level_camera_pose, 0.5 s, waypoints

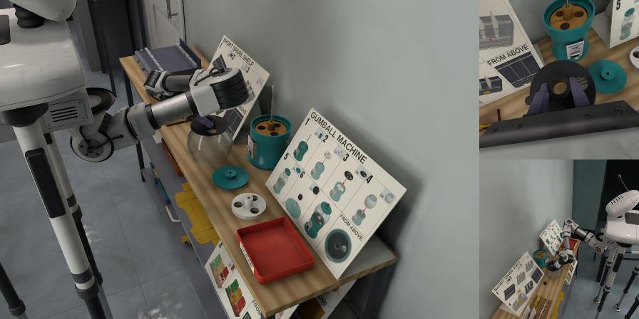R -105 757 1228, 70 70 15, 21 0 -98, 40. Camera 909, 0 60 80, 100 0 0
R474689557570570515521500402040

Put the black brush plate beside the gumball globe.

R474690557569571514521500402062
